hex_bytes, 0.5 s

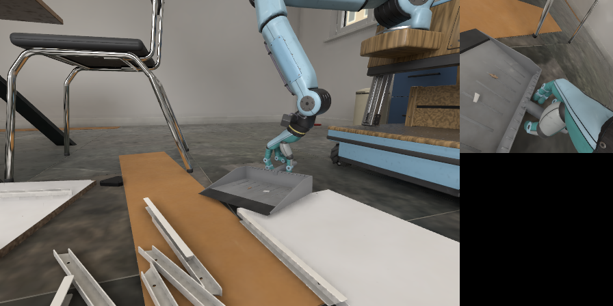R 160 212 737, 9 100 0, -70 7 71, 47, tips 15 16 125, 21 78 125, 4 78 125, -9 31 80, -22 39 95. Camera 262, 0 21 98, 100 0 0

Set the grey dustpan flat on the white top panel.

801800806800800800BF88048F97F580E7957F67F979A7F9800800800800800800
